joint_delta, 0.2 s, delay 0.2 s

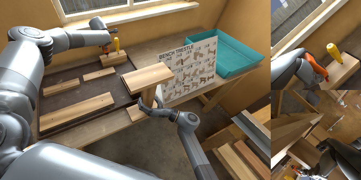R joints -3 12 -26 86 -71 57 -16, 469 59 952, 74 67 1, -67 74 -1, 63, tips 17 8 124, 27 87 125, 6 88 124, -16 88 121. L joints 75 55 -97 57 64 -45 75, 767 430 1003, 3 2 -100, -81 -58 -4, 35, tips 22 -18 123, 26 -71 125, 6 -69 125, -14 -63 121. Torso joints 753. Base. Camera 120 21 1499, 57 17 -80, 29 -96 0

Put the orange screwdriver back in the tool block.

R499500500497498498499485t505548487i501473497m498483497r495493499 L501500500500500500500485t505457483i498528490m500517493r500500500
